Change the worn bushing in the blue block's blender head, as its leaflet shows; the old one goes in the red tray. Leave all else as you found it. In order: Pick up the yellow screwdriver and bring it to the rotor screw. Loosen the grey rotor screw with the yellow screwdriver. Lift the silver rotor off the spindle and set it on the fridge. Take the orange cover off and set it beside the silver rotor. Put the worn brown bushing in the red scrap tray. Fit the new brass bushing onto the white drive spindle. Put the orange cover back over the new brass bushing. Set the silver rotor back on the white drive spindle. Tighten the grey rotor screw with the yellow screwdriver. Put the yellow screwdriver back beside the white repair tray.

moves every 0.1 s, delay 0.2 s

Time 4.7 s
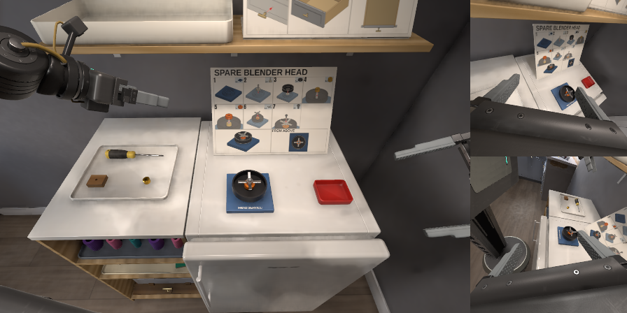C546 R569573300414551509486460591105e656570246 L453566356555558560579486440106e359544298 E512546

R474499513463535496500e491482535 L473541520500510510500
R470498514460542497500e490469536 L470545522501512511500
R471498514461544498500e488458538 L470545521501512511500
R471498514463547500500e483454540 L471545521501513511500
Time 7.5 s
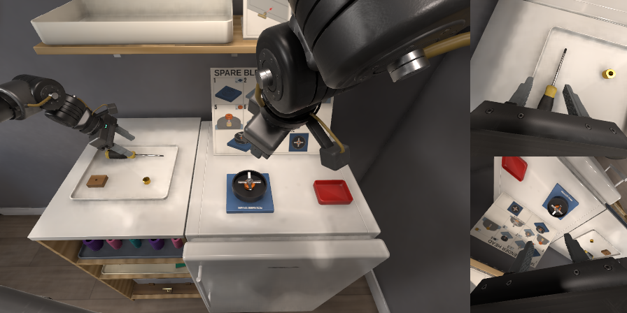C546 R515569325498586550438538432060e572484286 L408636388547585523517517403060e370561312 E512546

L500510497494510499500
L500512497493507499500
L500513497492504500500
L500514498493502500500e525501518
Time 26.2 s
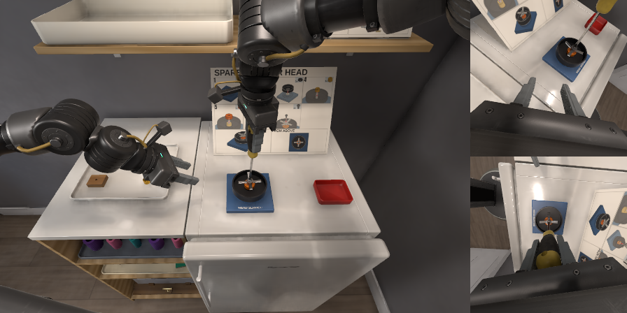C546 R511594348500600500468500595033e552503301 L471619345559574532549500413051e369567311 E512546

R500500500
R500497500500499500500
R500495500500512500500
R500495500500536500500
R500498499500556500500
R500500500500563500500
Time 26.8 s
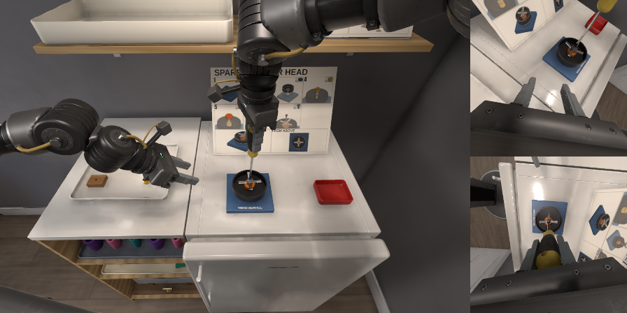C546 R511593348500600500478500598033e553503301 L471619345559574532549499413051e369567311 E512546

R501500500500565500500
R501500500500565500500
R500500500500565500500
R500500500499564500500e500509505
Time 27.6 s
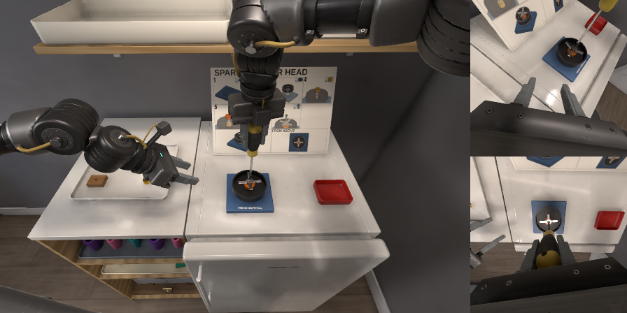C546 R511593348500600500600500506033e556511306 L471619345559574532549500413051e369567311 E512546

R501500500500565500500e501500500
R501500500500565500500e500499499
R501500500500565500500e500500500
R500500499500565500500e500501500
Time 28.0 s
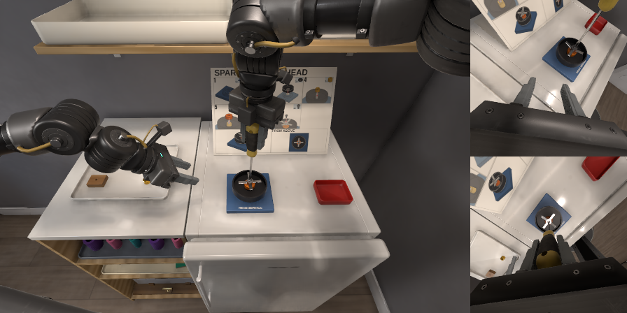C546 R511593348500600500567500426033e556511306 L471619345559574532549500413051e369567311 E512546

R500499499500565500500e500500500
R500499500500565500500e500499499
R501499500500564500500e500499500
R500500499500565500500e501501501
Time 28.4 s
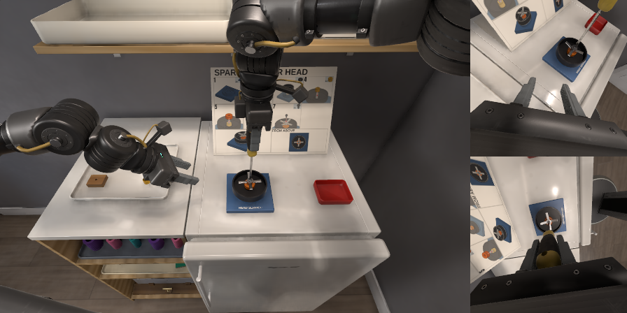C546 R511593348500600500485500401033e556511306 L471618345559574532549500413051e369566311 E512546

R500501499500565500500e501501501
R500502499500565500500e502504502
R501503500500551500500
R501504500500528500500
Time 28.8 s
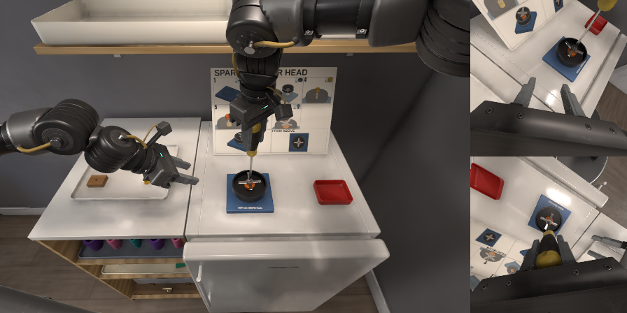C546 R511593348500600500414500449033e556512306 L471619345559574532549500413051e369567311 E512546

R500504500500496500500
R501503500500464500500
R500503500500443500500
R500502500500435500500
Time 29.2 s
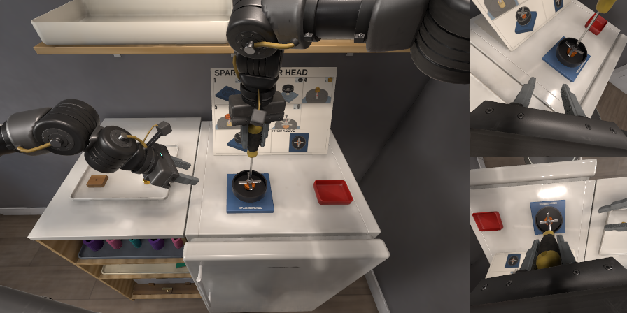C546 R511594348500600500404500472033e557513307 L471619345559574532549500413051e369567311 E512546

R500502500500435499500
R500502500500434500500
R500502500500434500500e492485490
R500502500500434500500
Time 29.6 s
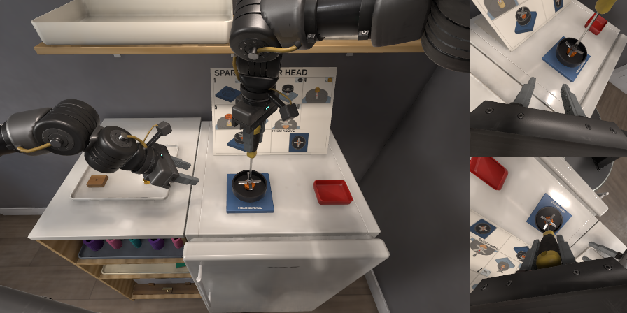C546 R511594348500600500458500409033e555508305 L471619345559574532549500413051e369567311 E512546

R500502499500434499500e492490493
R500502500500434499500e497496497
R500502500500434500500e499500500
R501502500500433500500e500501500
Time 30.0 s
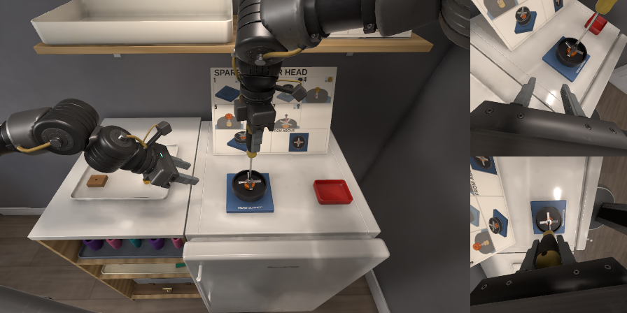C546 R511594348500600500543500410033e553504302 L471619345559574532549500413051e369567311 E512546

R501502500500433500500e500501500
R500502500500433500500e499501500
R500502500500435500500e499500500
R500502499500434499500e499500500
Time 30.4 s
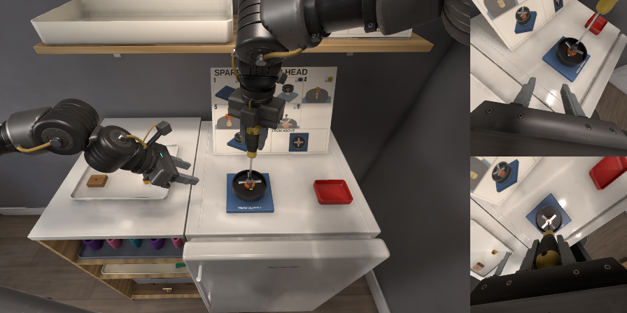C546 R511594348500600500597500477033e553504301 L471618345559574532549500413051e369567311 E512546

R500502499500433500500e500500500
R500502499500433500500e500500500
R501502499500433500500e500500500
R501502500500434500500e500501501
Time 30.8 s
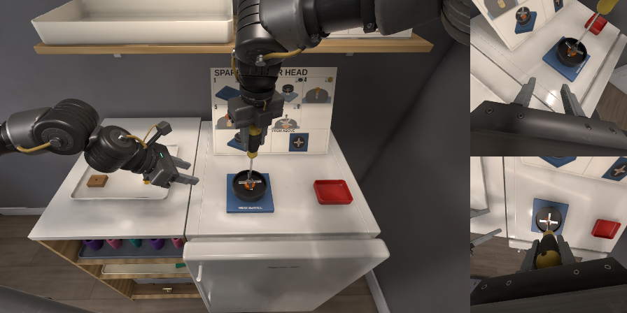C546 R511594348500600500579500561033e552503301 L471619345559574532549500413051e369567311 E512546

R501502500500434500500e500501501
R500502500500435500500e499501501
R500502499500447500500e500502502
R500502500500471500500
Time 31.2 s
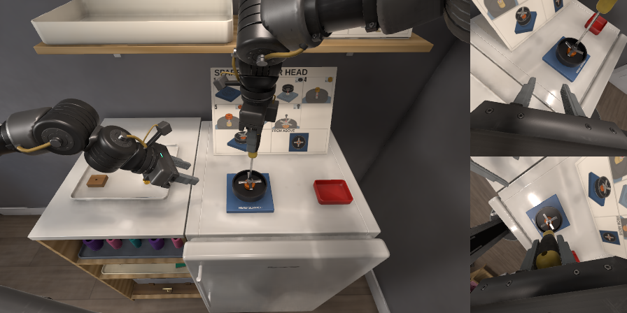C546 R511594348500600500503500600033e553503301 L471619345559574532549500413051e369567311 E512546

hold
hold
hold
R500498499
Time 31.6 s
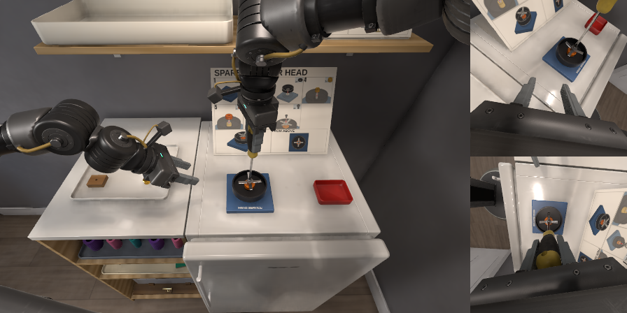C546 R511594348500600500468500595033e553504301 L471619345559574532549500413051e369567311 E512546

R500496500500503500500
R500495500500524500500
R500497500500547500500
R500499500500561500500
R501500500500564500500
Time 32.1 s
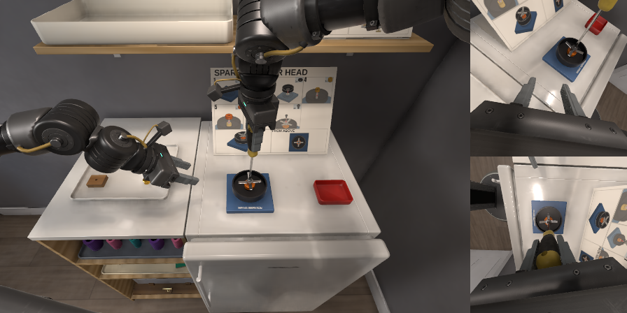C546 R511593348500600500487500599033e554504302 L471619345559574532549499413051e369567311 E512546

R500500500500565500500
R500500500500564500500
R500500500499565500500e500508504
R500500500499565500500e499502501
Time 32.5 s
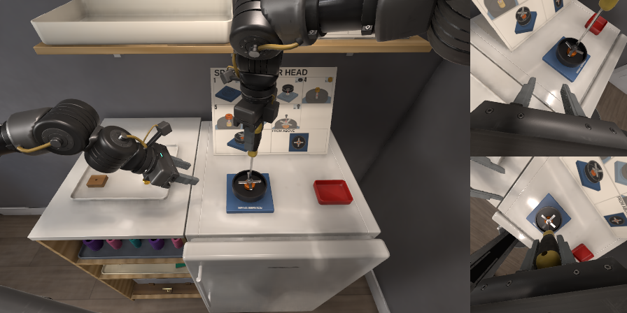C546 R511593348500600500568500574033e556510305 L471619345559574532549500413051e369567311 E512546

R500499500500565500500e498498499
R500499499500564499500e500501500
R501500499500565500500e500500500
R501500500500565500500e500499500
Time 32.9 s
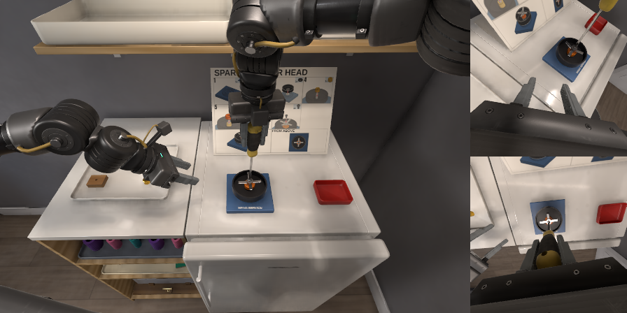C546 R511593348500600500600500494033e556511306 L471619345559574532549500413051e369567311 E512546

R501500500500565500500e500498499
R500499500500565500500e499501500
R500499499500565500500e500501500
R500499500500565500500e500500500
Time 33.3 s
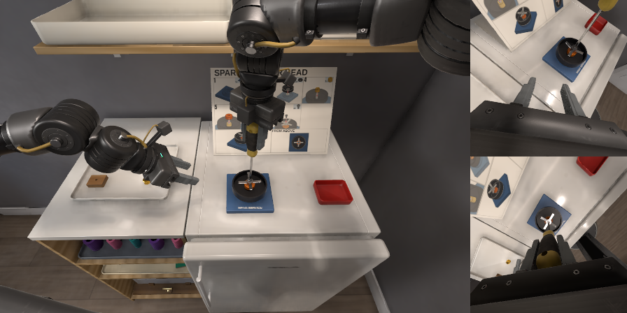C546 R511593348500600500559500419033e556511306 L471619345559574532549500413051e369567311 E512546

R501500500500565500500e500499500
R501500499500564500500e500500500
R501500499500565500500e501500500
R500500499500565500500e500500500
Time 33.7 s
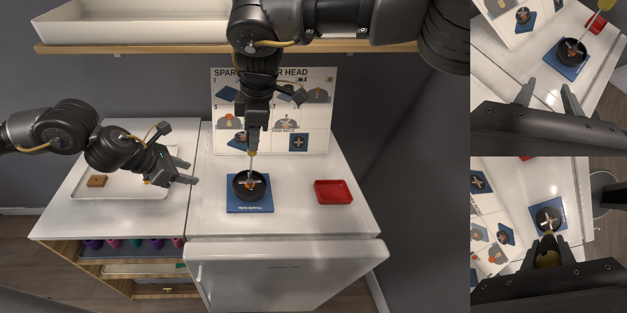C546 R511593348500600500475500403033e556511306 L471619345559574532549500413051e369567311 E512546

R500500500500565500500e502501500
R500502499500561500500e501504502
R500503500500541500500
R500505500500514500500
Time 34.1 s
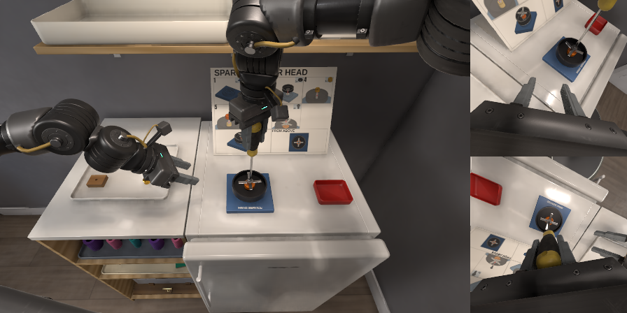C546 R511593348500600500409500458033e556511306 L471619345559574532549500413051e369567311 E512546

R500504500500479500500
R501503500500452500500
R501502500500438500500
R501502500500434500500
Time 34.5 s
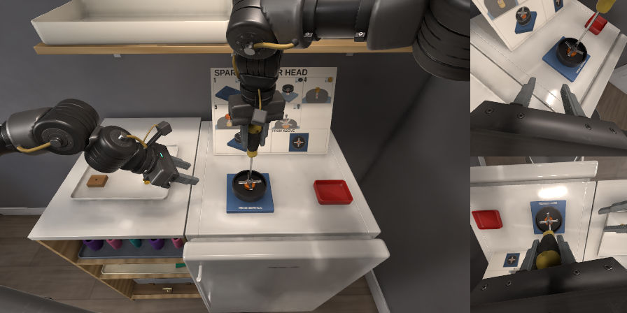C546 R511594348500600500407500464033e556511306 L471619345559574532549500413051e369567311 E512546

R500502500500435500500e492486491
R500502500500434499500
R500502500500433499500
R500502500500433499500e494492495
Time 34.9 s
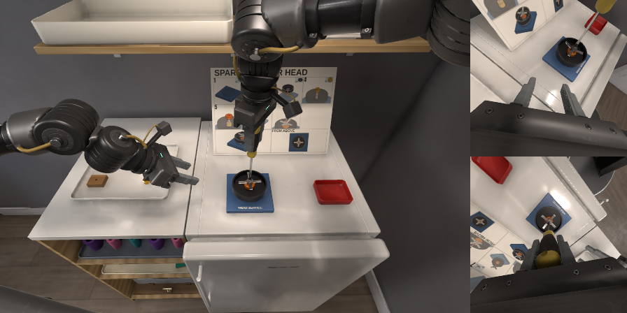C546 R511594348499600500468500405033e554506303 L471618345559574532549500413051e369567311 E512546

R500502500500434500500e498497498
R501502500500435500500e499499500
R501502500500434500500e499500500
R500502500500434500500e499500500
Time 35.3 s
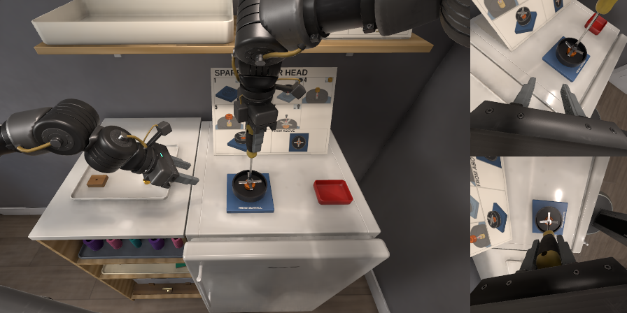C546 R511594348500600500554500416033e553504301 L471619345559574532549500413051e369567311 E512546

R500502499500434500500e499501500
R500502499500434500500e499501500
R500502499500434500500e500501501
R500502500500434500500e500501501
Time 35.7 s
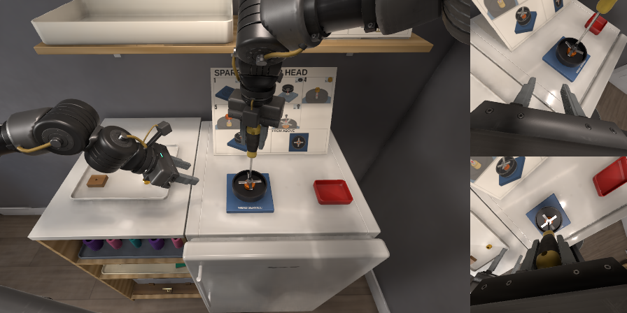C546 R511594348500600500599500488033e553503301 L471618345559574532549500413051e369567311 E512546

R500502499500434500500e500501501
R500502499500435500500e499500500
R500502499500434500500e499500500
R501502500500434500500e499500500
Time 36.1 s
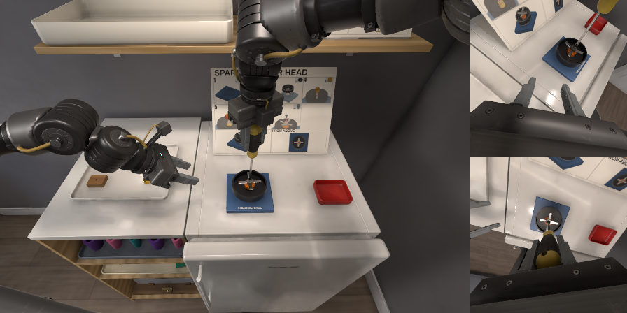C546 R511594348500600500572500569033e552503301 L471619345559574532549500413051e369567311 E512546

R501502500500434500500e500501501
R501502500500437500500e500501500
R501502500500458500500
hold
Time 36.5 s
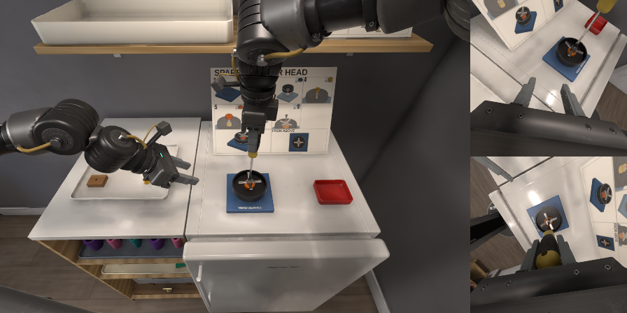C546 R511594348500600500492500600033e552503301 L471619345559574532549500413051e369567311 E512546

hold
R500502500500499499500
hold
hold
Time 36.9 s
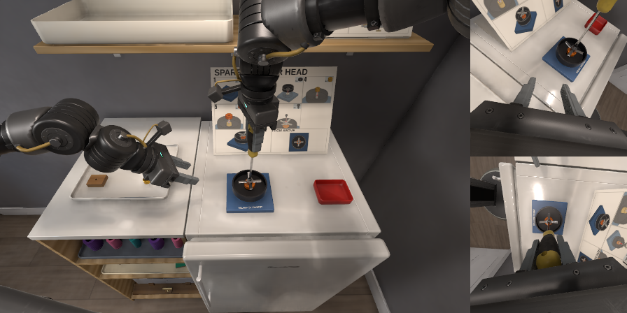C546 R511594348499600500468500595033e552502301 L471618345559574532549500413051e369566311 E512546

R501498500
R501496500500504500500
R500495500500524500500
R500497499500547500500
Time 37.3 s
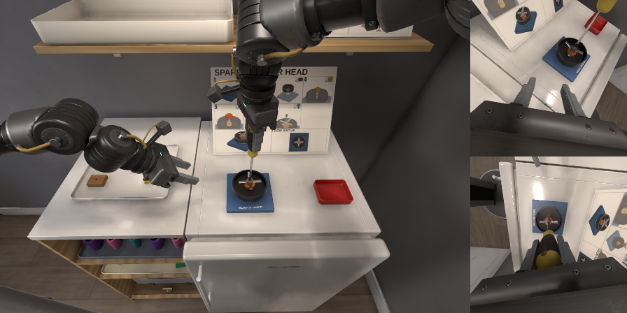C546 R511593348500600500467500595033e552502300 L471618345559574532549500413051e369566311 E512546

R499499499500562500500
R500500500500564500500
R500500501500564500500
R500500500500564500500
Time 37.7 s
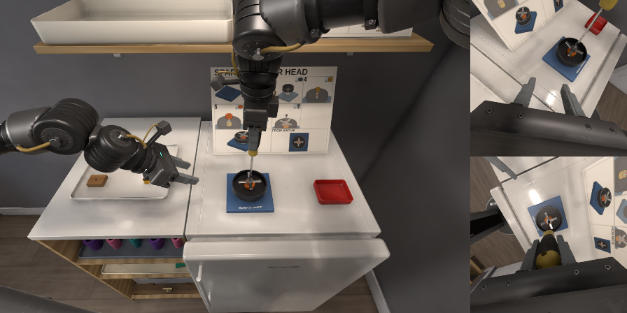C546 R511592348500600500530500595033e554506303 L471618345559574532549500413051e369566311 E512546

R500500499500564500500e503509506
R500499500500565500500e501505503
R501499500500565500500e499501501
R501500500500565500500e499500500
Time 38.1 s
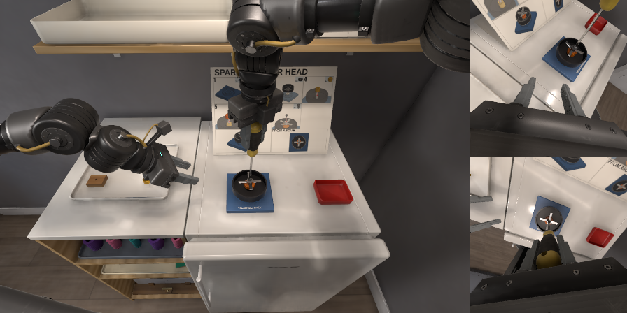C546 R511593348500600500593500537033e556510306 L471618345559574532549500413051e369567311 E512546

R501500500500564500500e499497499
R500500500500564500500e499500500
R500499499500565500500e500501501
R500500499500566500500e500501501
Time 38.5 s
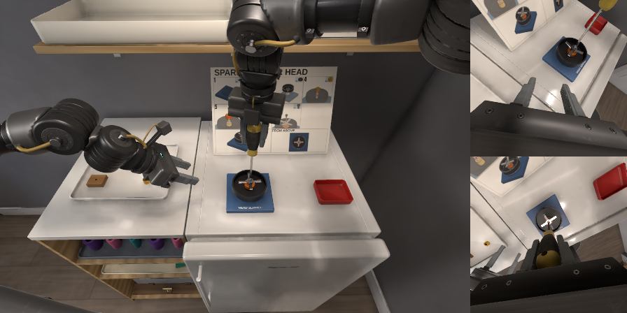C546 R511593348500600500588500452033e556510305 L471618345559574532549500413051e369567311 E512546

R501499500500565500500e500499500
R501500500500565500500e500500500
R501499500500564500500e500500500
R500500499500564500500e500500500
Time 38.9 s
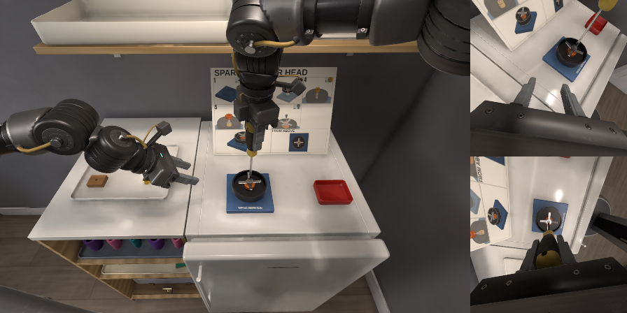C546 R511593348500600500518500402033e556511306 L471619345559574532549500413051e369567311 E512546

R500500499500564500500e500499499
R500500499500565500500e500499499
R500500500500566501500e501502501
R500501499500561501500
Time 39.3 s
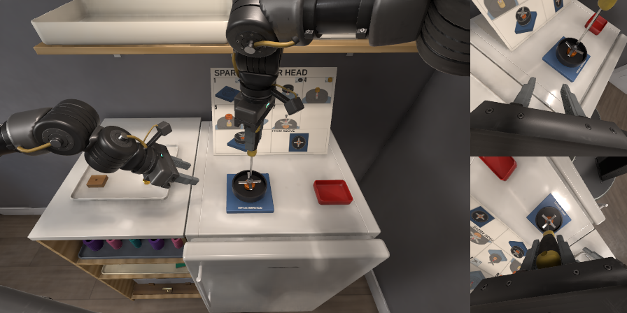C546 R511593348500600500436500423033e556511306 L471619345559574532549500413051e369567311 E512546

R501504499500540500500
R501505500500513500500
R500504500500479500500
R500503500500452500500e495489495
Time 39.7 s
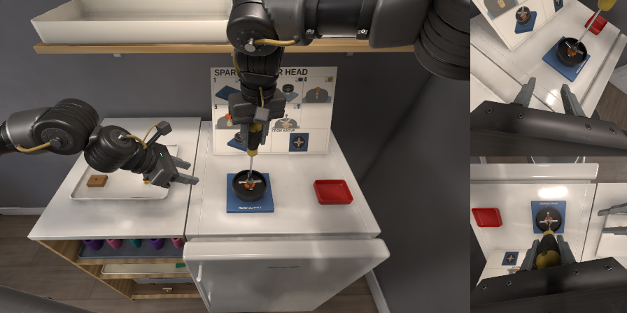C546 R511594348500600500402500481033e557513307 L471618345559574532549500413051e369566311 E512546

R500502500500437499500
R500502500500434499500
R500502500500434500500
R501502500500435500500
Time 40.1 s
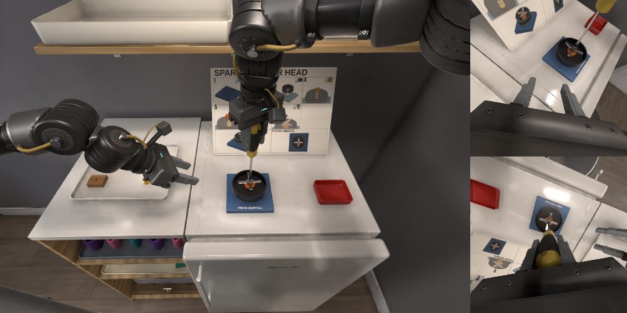C546 R511594348500600500431500427033e555509305 L471619345559574532549500413051e369567311 E512546

R501502500500434500500
R500502500500434500500
R500502500500434499500e493494495
R500502500500434499500e496498498
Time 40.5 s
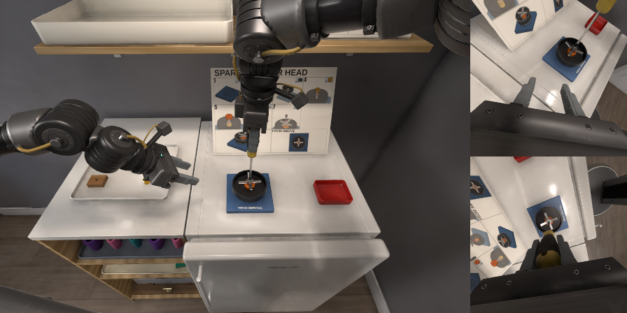C546 R511594348499600500512500401033e553504302 L471619345559574532549500413051e369567311 E512546

R500502500500434500500e499501500
R500502500500435500500e500501500
R500502500500434500500e500501500
R500502499500434500500e499500500
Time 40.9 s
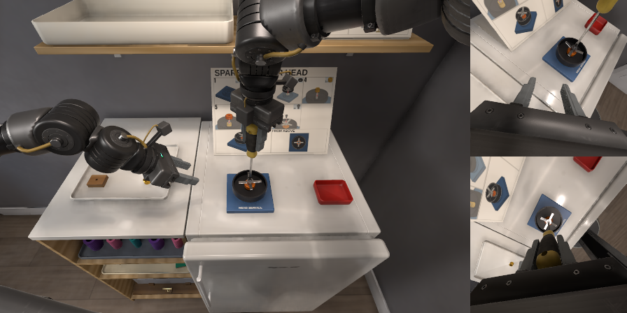C546 R511594348500600500585500447033e553503301 L471619345559574532549500413051e369567311 E512546

R500502499500434500500e499499500
R500502499500434500500e499500500
R500502500500435500500e500501501
R501502500500434500500e500502501
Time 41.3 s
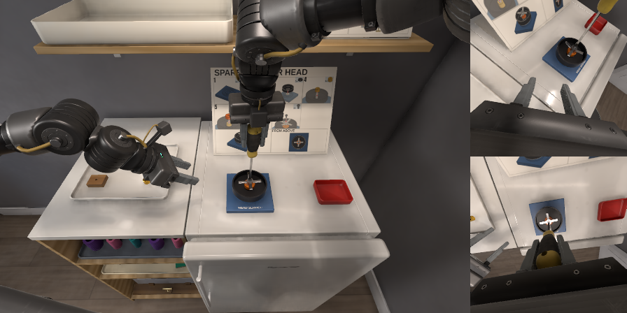C546 R511594348500600500595500532033e552503301 L471619345559574532549500413051e369567311 E512546

R501502500500434500500e501502501
R501502499500434500500e500501501
R500502500500435500500e500501501
R501502500500439500500e500502502
